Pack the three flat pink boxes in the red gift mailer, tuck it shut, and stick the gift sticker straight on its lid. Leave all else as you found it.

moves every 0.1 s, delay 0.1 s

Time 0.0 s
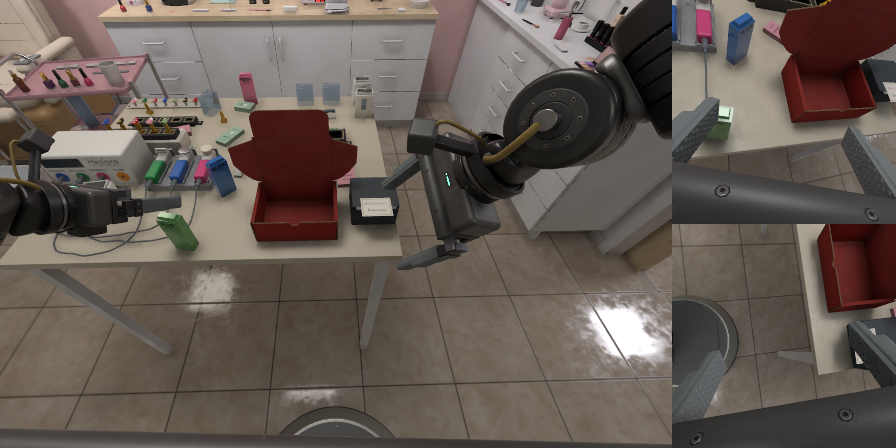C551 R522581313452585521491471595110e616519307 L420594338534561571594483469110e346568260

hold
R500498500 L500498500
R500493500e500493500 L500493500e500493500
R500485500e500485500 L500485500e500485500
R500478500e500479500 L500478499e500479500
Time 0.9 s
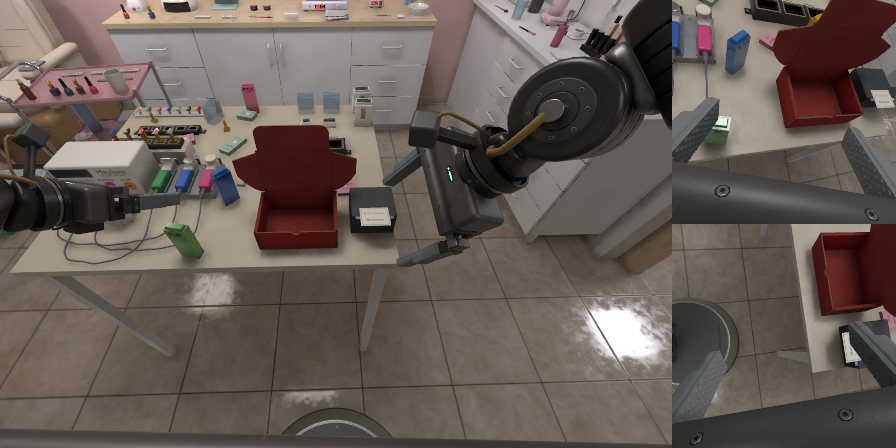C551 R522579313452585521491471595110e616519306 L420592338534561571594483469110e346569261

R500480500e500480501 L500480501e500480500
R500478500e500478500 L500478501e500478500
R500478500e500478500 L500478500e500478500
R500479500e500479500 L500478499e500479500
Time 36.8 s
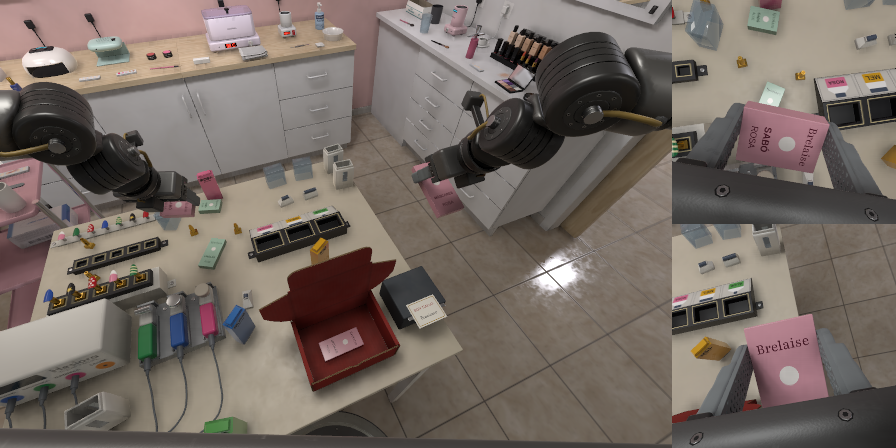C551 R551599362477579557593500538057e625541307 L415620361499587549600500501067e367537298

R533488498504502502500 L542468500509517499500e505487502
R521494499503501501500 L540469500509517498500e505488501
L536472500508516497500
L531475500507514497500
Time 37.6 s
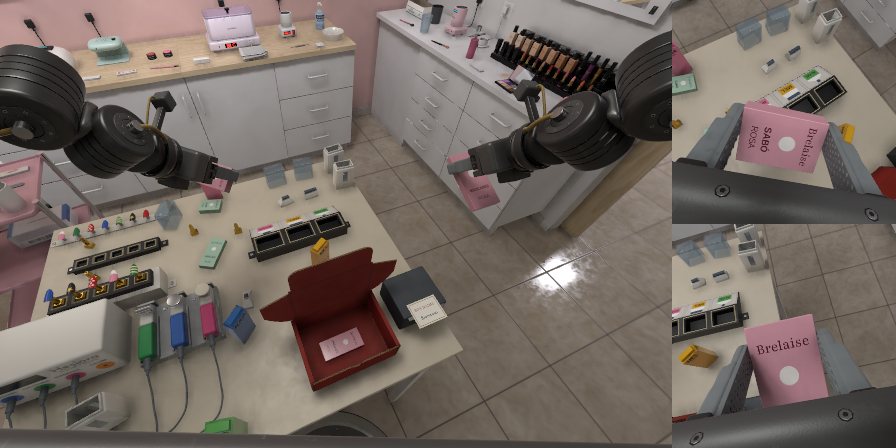C551 R564594361476574563593500536057e638543295 L443599361525575562592500461067e369531298

hold
hold
B500500502
B500500507
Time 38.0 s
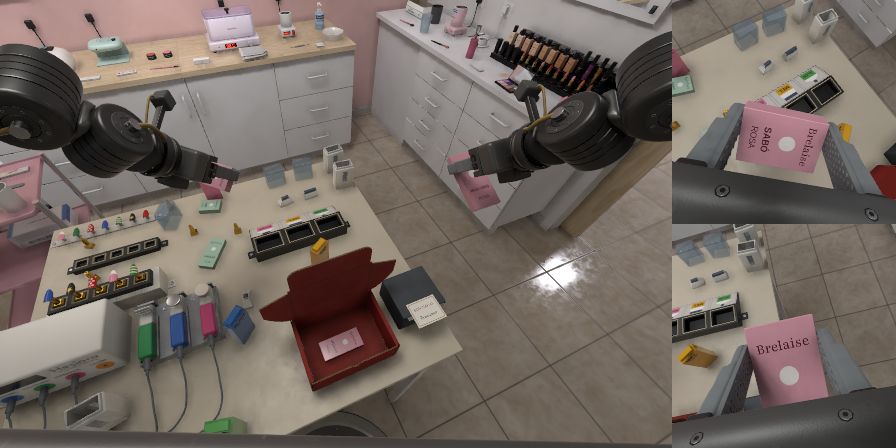C551 R564594361476574563593500536057e637543296 L443598361526574562592500461067e369531297

B500500516
B500500526
R498499500 B500500534
B500500541
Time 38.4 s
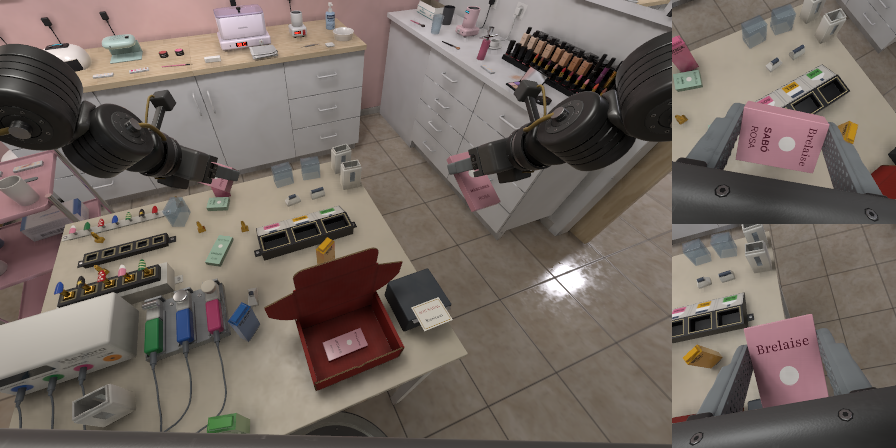C551 R564594361476574563593500536057e637543295 L443598361526574562592500461067e368531298

R497499500 B500500548
R499500500 L498500499 B500500556
R499500500 B500500562
B500500567
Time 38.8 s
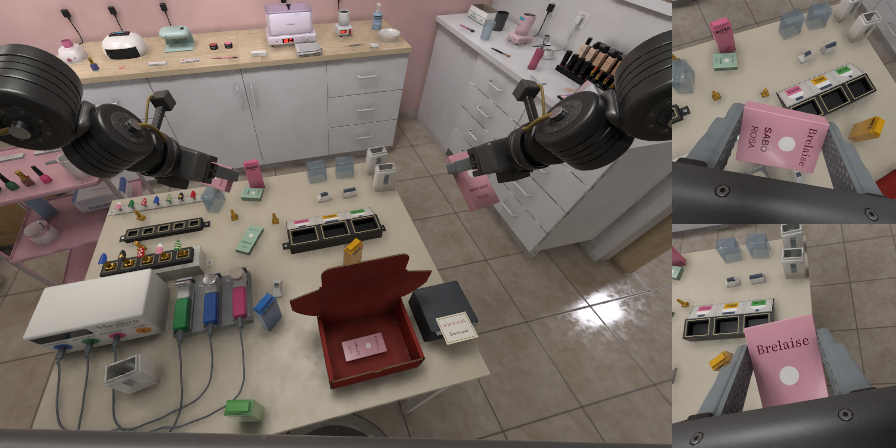C551 R564594361476574563593500536057e637542296 L443598361526574562592500461067e368531297

B500500571
L499499499500499500500 B500500576
B500500581
R499499499 B500500582
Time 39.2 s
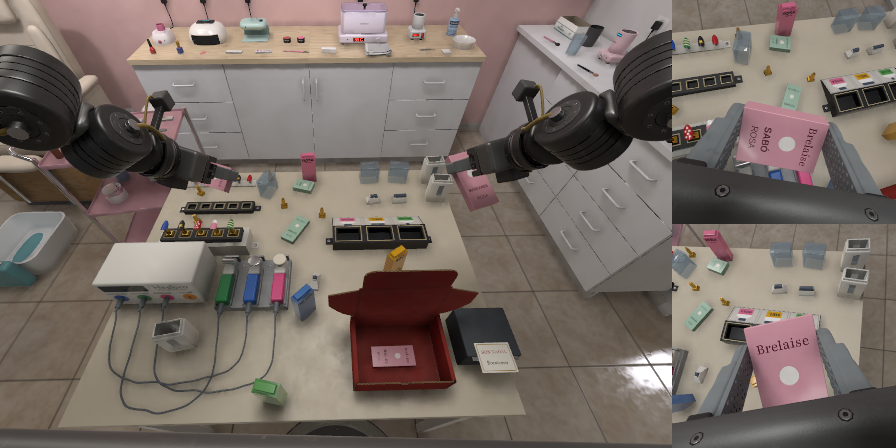C551 R564594361476574563593500536057e634543300 L443598361526574562592500462067e366531293

R499499499500499500500 B500500583
B500500585
R500500499500500500500 B500500585
B500500583
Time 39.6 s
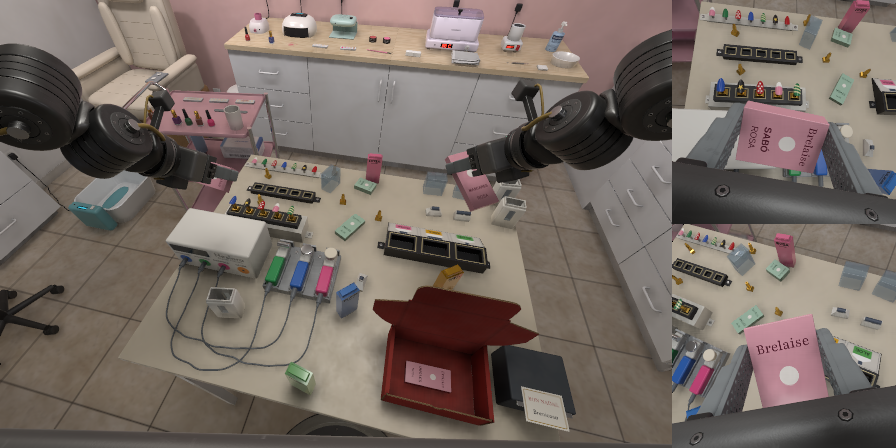C551 R564594361476574562593500537057e635543300 L443598361526574562592500462067e366531293

B500500582
B500500577
R501499499 B500500573
B500500570
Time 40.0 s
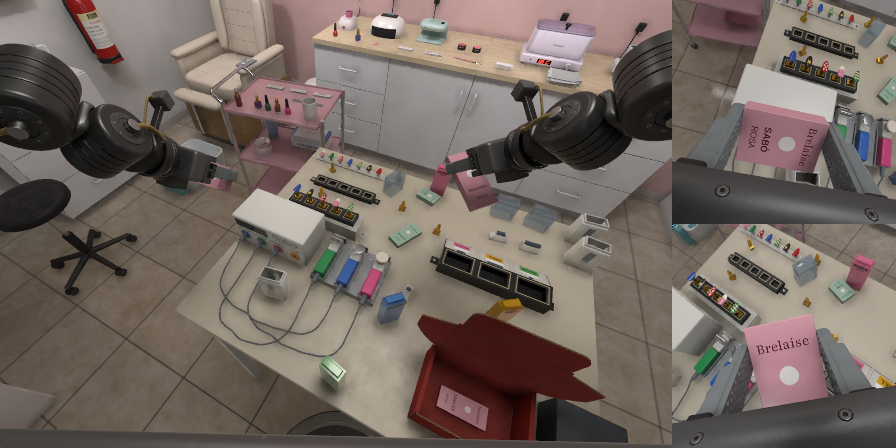C551 R564594361476574562593500536057e637543296 L443598361526574562592500462067e369531297

B500500565
B500500558
L501500500 B500500552
B500500545
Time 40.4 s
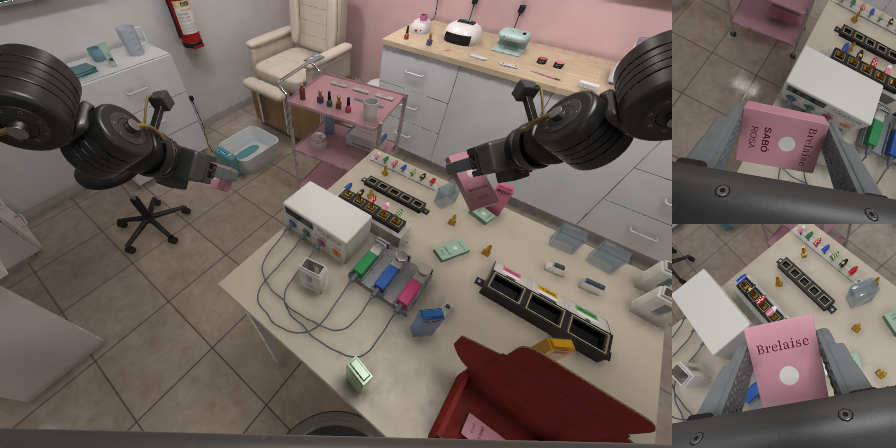C551 R564594361476574562593500536057e637543296 L443598361526574562592500462067e369531297

B500500537
R502500499 B500500529
L502499500 B500500522
B500500512
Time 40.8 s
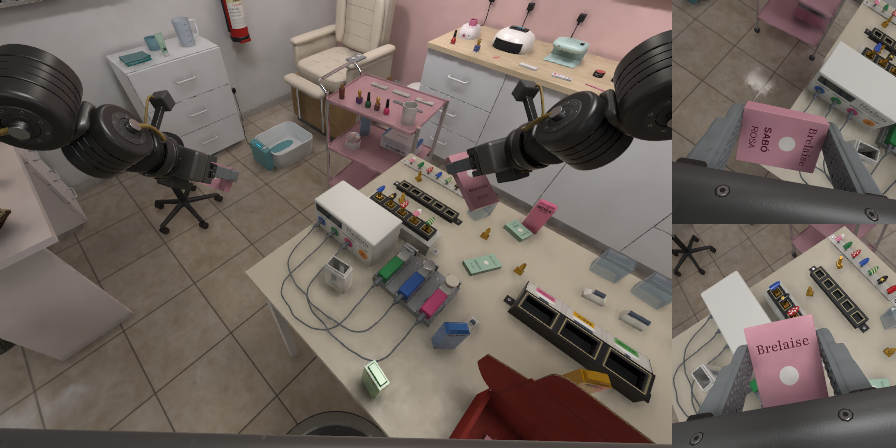C551 R564594361476574562593500536057e637543296 L443598361526574562592500462067e369531297

R502499499 L502499500500501500500
B495500493
L501500500 B487500481
B479501468
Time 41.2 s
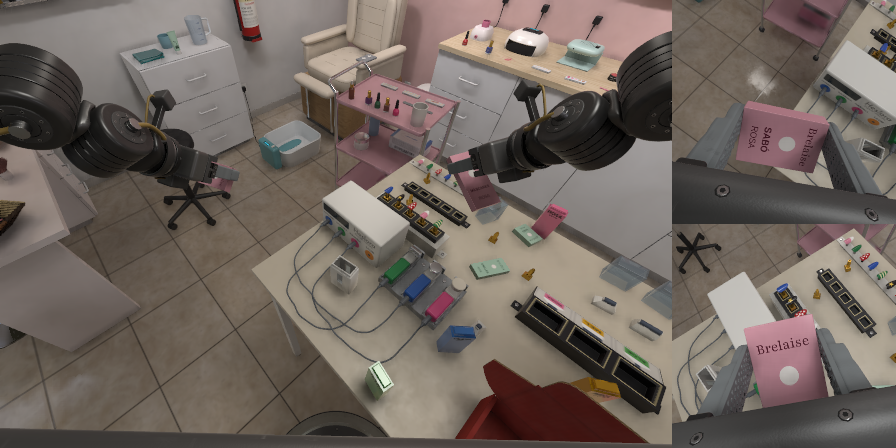C551 R564594361476574562593500536057e638543295 L443599361526574561592500461067e369531297

R502498495 L502497496 B472501457
B465502449
R502499496 L502498497 B459502442
R501499498500501500500 L501499499 B454503434
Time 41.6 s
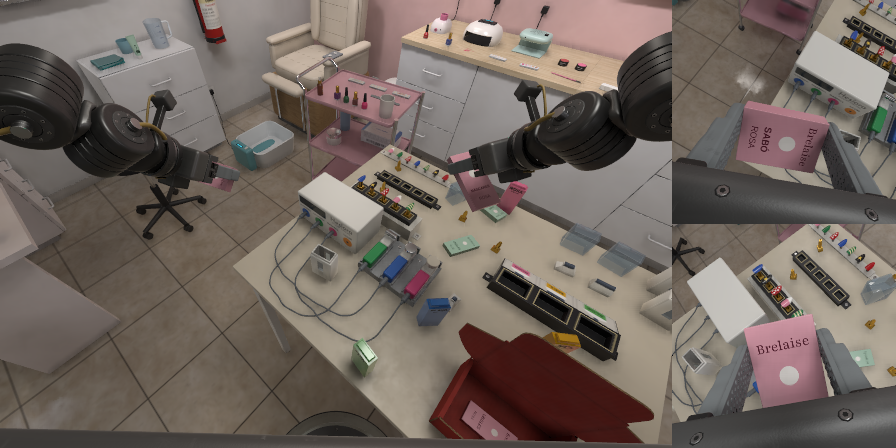C551 R565594361476574562593500536057e638543295 L443599361526574561592500461067e369531297

B451503429
B447504424
L500499498 B446504422
B445504420
